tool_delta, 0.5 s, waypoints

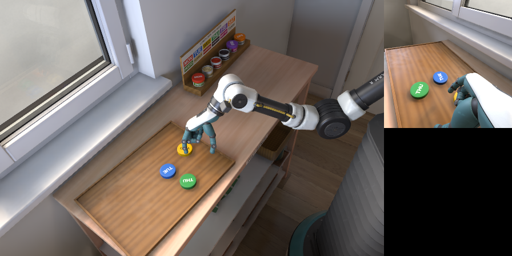R -41 788 627, -2 89 -45, -100 0 6, 46, tips 15 5 124, 15 89 125, 6 44 74, -10 40 66, -21 39 60. Base. Camera 848, -6 74 68, 100 8 0

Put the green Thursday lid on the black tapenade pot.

R512500522503500494500t500500500i500500500m500500500r500500500l500500500 B500500500
